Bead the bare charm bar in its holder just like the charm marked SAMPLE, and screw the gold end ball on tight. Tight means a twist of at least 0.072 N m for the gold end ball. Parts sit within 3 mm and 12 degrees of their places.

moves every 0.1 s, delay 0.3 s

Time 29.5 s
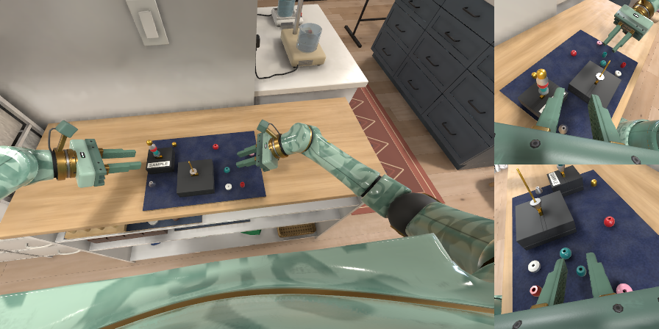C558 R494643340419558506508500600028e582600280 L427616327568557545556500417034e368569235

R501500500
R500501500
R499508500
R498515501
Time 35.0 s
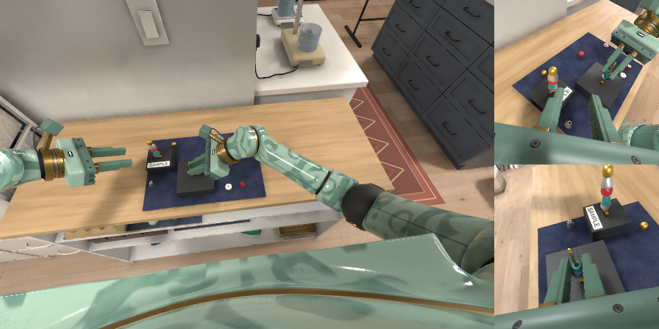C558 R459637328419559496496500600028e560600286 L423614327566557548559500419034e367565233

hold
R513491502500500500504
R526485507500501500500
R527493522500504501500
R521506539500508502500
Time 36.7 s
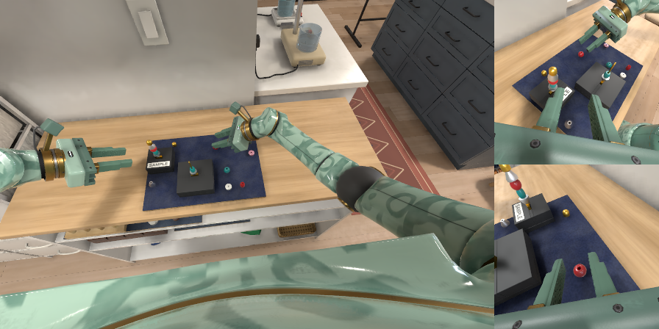C558 R474643360418555514517500598032e556595293 L423614327566557548559500419034e367565233

R497513500
R498509500
R499505500
hold
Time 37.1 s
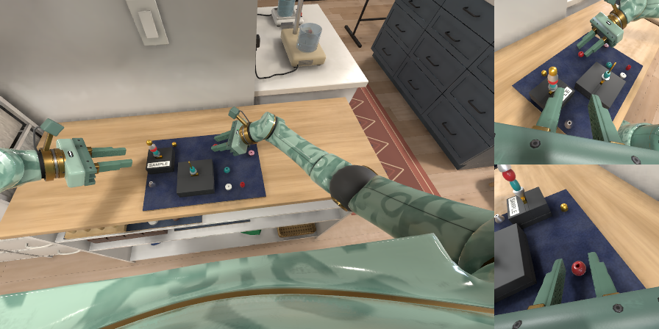C558 R473649360418555514517500599032e552594293 L424614327566557548559500419034e367565233

R500500500
hold
hold
R500500499500500500484
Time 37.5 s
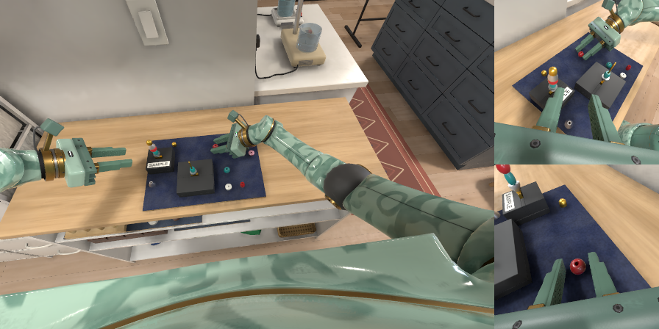C558 R472651360418555514517500598032e550593293 L423614327566557548559500419034e367565233

hold
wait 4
R500491499
R499477498500500501496
R496464491500498501500
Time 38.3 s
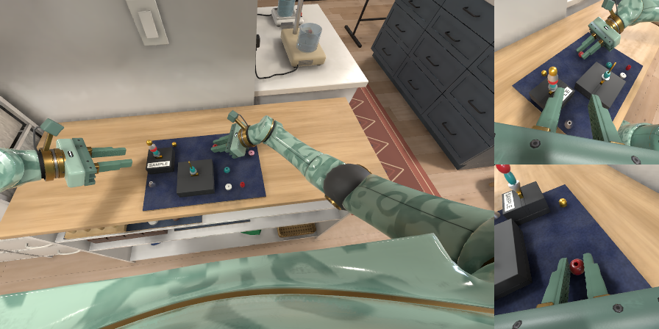C558 R472651360418555514517500598020e550593293 L423614327566557548559500419034e367565233

R492458481500496500500
R489455474500495500500e519503497
R487455470500494501500
R485459467500493501500
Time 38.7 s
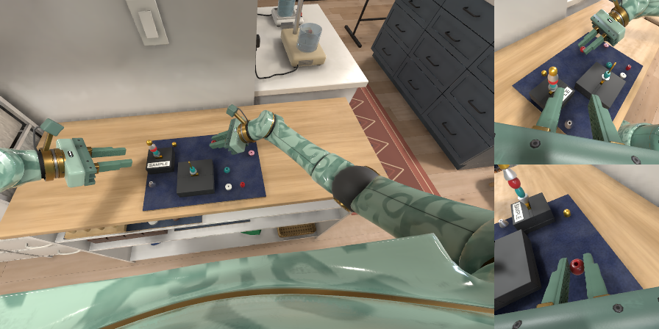C558 R471643358418555514517500599020e556595293 L423614327566557548559500419034e367565233

R484465462499491501500
R482472460499491501500
R483481461500491500500
R487490471500493500500
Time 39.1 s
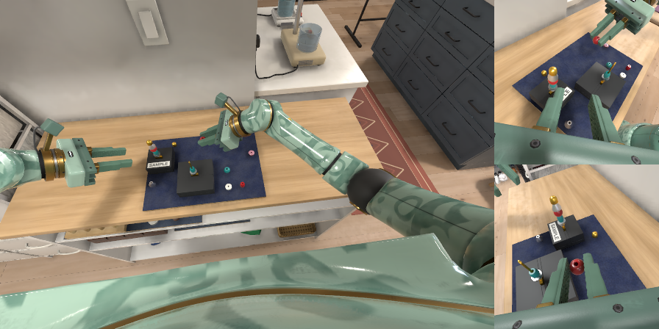C558 R466624346417556508509499600020e563595292 L423614327566557548559500419034e367565233

R494496486
hold
hold
hold
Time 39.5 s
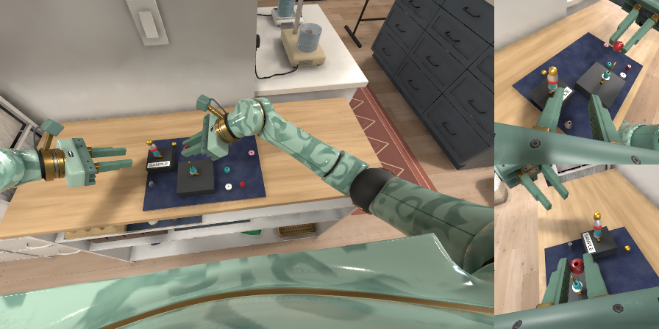C558 R459616331417555498497499600020e563595292 L424614327566557548559500419034e367565233

R501505496
R501511493
R501514494
R501515497e498507491
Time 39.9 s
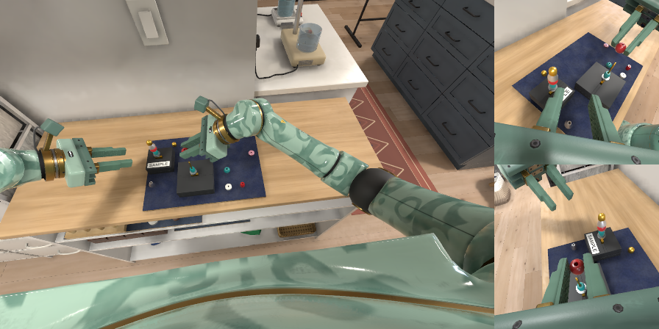C558 R459616330417555497496500600020e563595292 L423614327566557548559500419034e367565233

R501513499
R500510499
R500508500
R500511500
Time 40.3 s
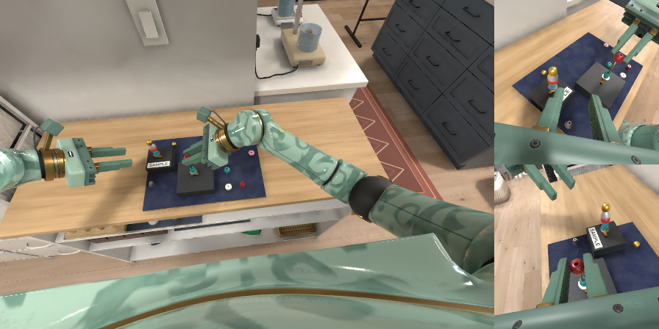C558 R459622328417555497496500600020e563598289 L423614327566557548559500419034e367565233

R500517499
R500521499
R501516500
R501508500
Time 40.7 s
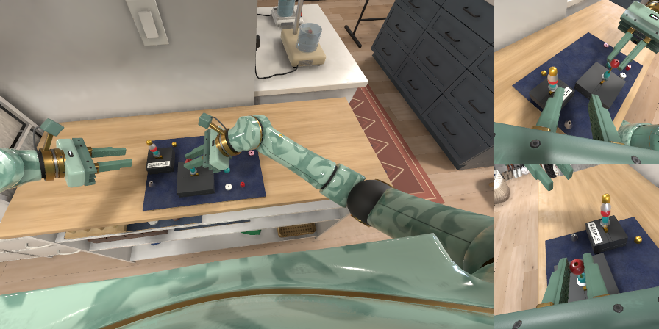C558 R459627328417555497496500600020e562599287 L423614327566557548559500419034e367565233

hold
R500501500
hold
hold
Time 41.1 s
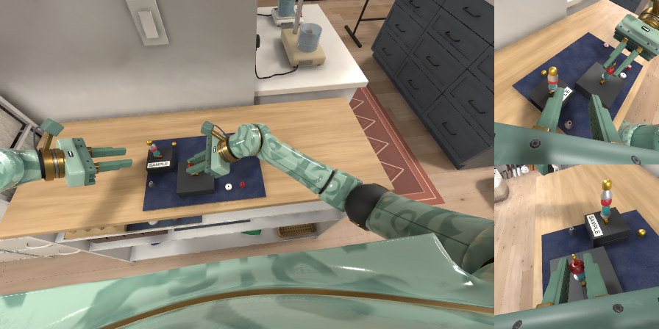C558 R459632328416555497496500600020e561600285 L423614327566557548559500419034e367565233

R500501500500500500514
hold
hold
hold
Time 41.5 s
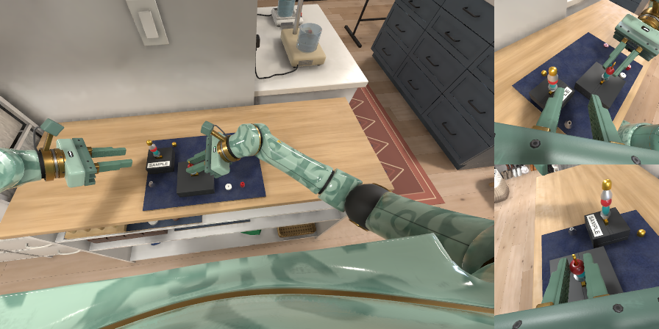C558 R459632328416555497496500600020e561600286 L423614327566557548559500419034e367565233

hold
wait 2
R514490500 L501516498499492500500e502506494
R528482501 L501533497499484501500
R536479504500500499500 L502541496499480502500
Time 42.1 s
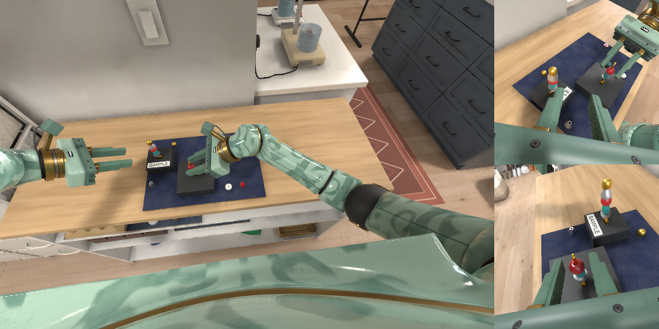C558 R459633328416555497496500600034e561600285 L423614327566557548559500419034e367565233

R538478506 L503542496499480502500e512525489
R541477508 L504541496499481501500e527546478
R545476510500500499500 L503539496499481500500e547564465
R546476510 L499528496499486501500e545552469
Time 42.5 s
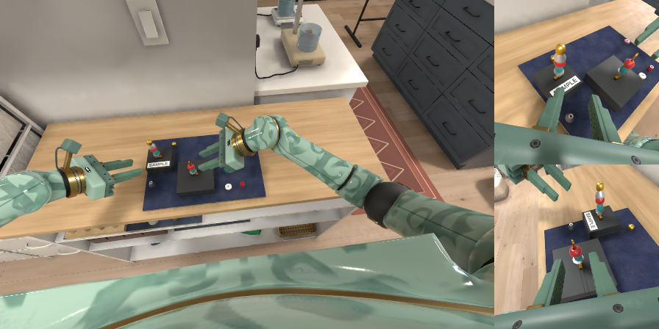C558 R471625329417556497496500600034e570599286 L424628326553559561576500434034e368568230

R543478510499500499500 L496513497499493502500
R528484507
R511493503500499499500 L499500500500499500500
hold
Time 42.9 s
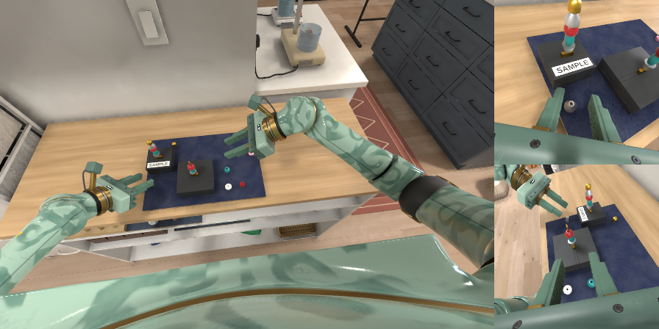C558 R489615333418557498497500600034e586594287 L424641324538560570588500453034e382589219

R500500500
hold
hold
L501509503e508507502
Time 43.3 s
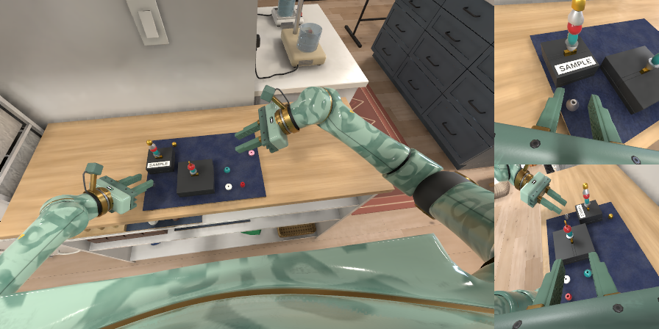C558 R495612334418558497496500600034e592590287 L424642324537561570589500454034e385591218

L502518505e515514504
L503518505e515514504
L502514503e512511502
L501509502e510508501
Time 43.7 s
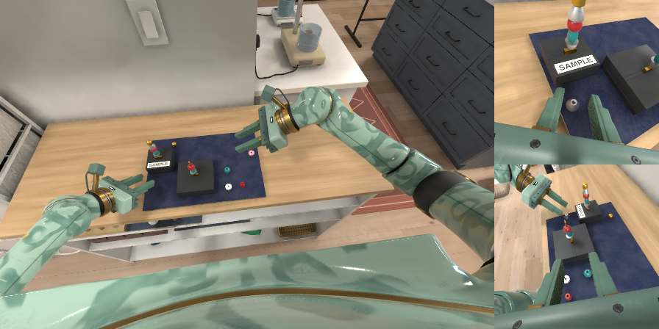C558 R495613334418558497496500600034e591590287 L425645325537561570589500454034e386592218

L501505501e508506500
L500502500e505503500
L500501500
hold
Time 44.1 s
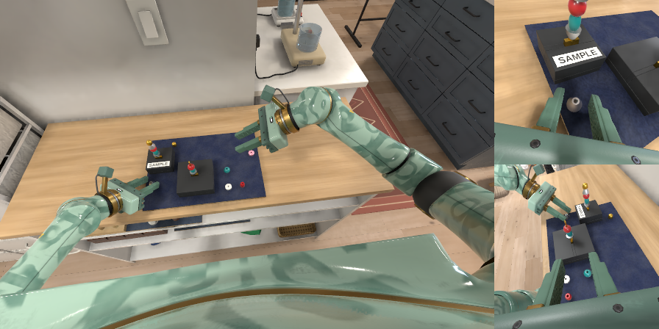C558 R495613334418558497496500600034e591590287 L426650327537561570589500454034e391597219

hold
L500499500500500500483
hold
hold
hold
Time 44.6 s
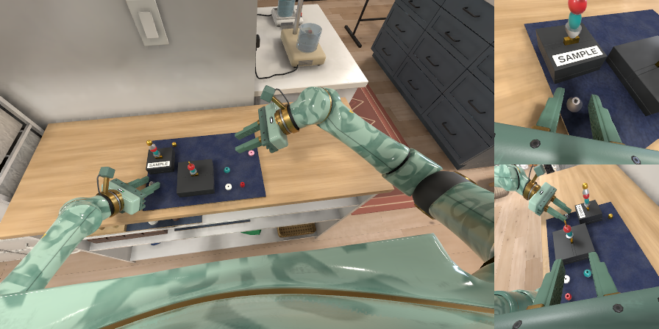C558 R495613334418558497496500600034e591590287 L426651327537561570589500454034e393598219

L500498499
L502486500500502500496
L507473501500505500500e498499500
L518467503500514500500e491495510
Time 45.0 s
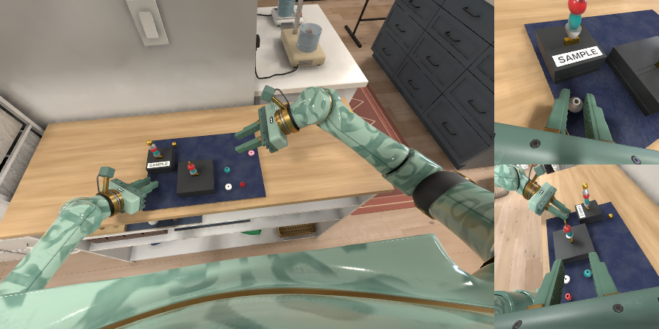C558 R495613334418558497496500600034e591590287 L426650327537561570589500454020e393598219

L530465505500522500500
L536463506500527500500
L537463505499529500500
L537464505499530499500
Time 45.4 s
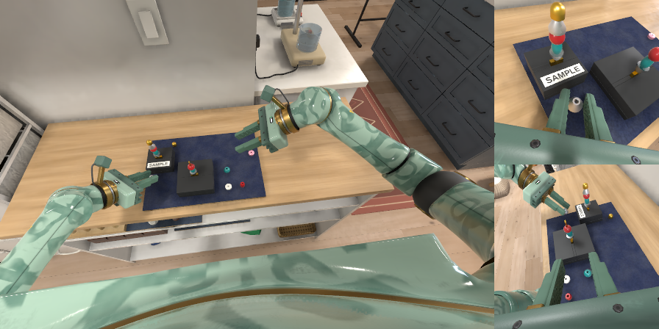C558 R495613334418558497496500600034e591590287 L431639328546561565581500442020e391596221

L537465504500531499500
L537468504500531499500
L535472504500529500500
L530481504500525500500
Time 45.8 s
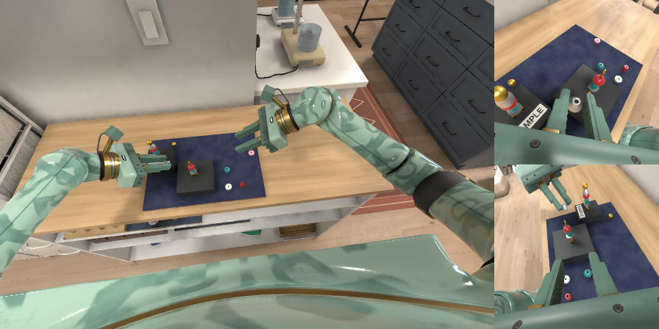C558 R495613334418558497496500600034e591590287 L447624329569561539550500413020e384590237

L523489503500520500500
L513495501500511500500
hold
hold
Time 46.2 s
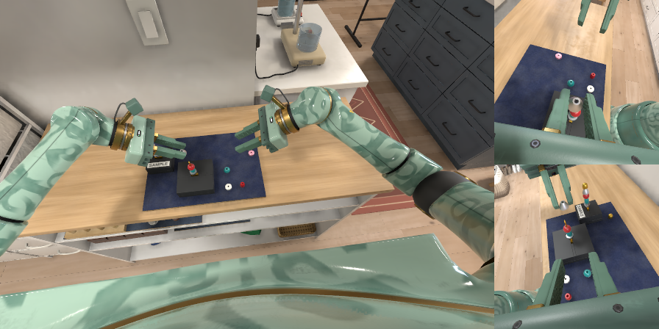C558 R495613334418558497496500600034e591590287 L461614331579561509512500401020e388587257

hold
L499505496
L498512493
L498515494
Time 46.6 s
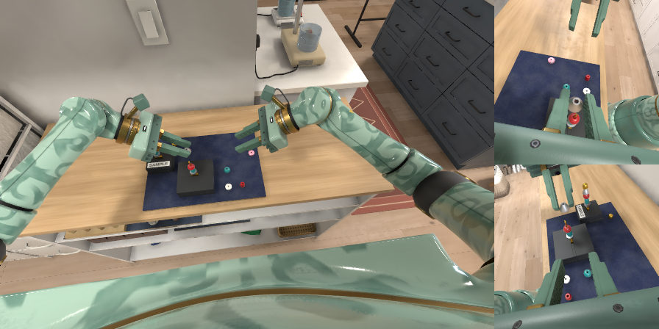C558 R495613334418558497496500600034e591590287 L463613331579561505506500400020e390586262

L498515496
L499513498
L500511499
L500511500
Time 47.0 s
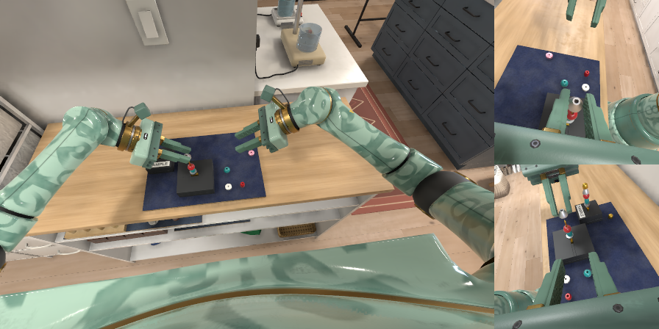C558 R495613334418558497496500600034e591590287 L462618329579561505506500400020e390588260

L500513499
L500511499
L500506500
L500502500
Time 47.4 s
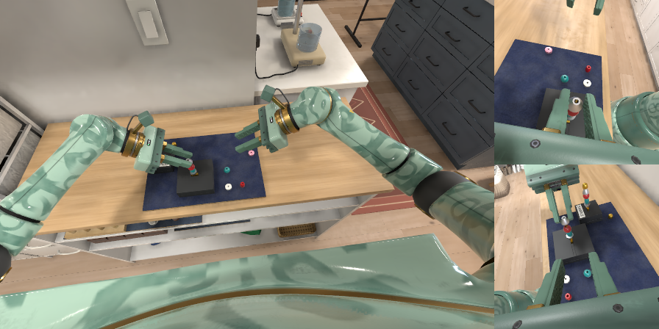C558 R495613334418558497496500600034e591590287 L462623329579561505506500400020e392590258

hold
hold
hold
L500499500500501500514
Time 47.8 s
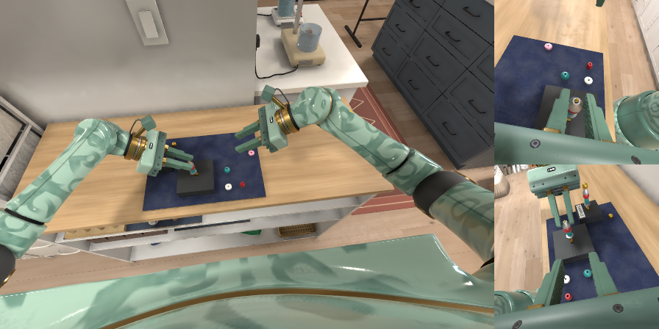C558 R495613334418558497496500600034e591590287 L462626328579561505506500400020e393591258

hold
hold
hold
hold
hold
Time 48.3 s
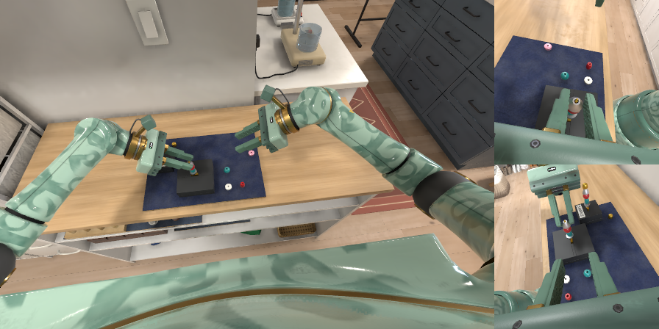C558 R495613334418558497496500600034e591590287 L462626329579561504505500400020e393590258

hold
hold
L488491500500499501494
L476482502501501503500
L472480512508508511500
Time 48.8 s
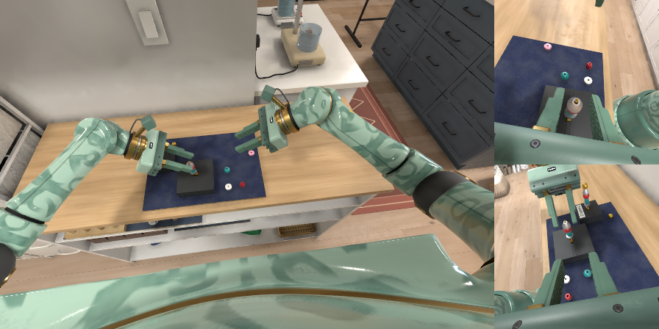C558 R495613334418558497496500600034e591590287 L462626329579561504505500400034e393590258

L474483525515516520500
L478486533516521526500e509478540
L481489536515524528500e517478544
L481494537513525529500
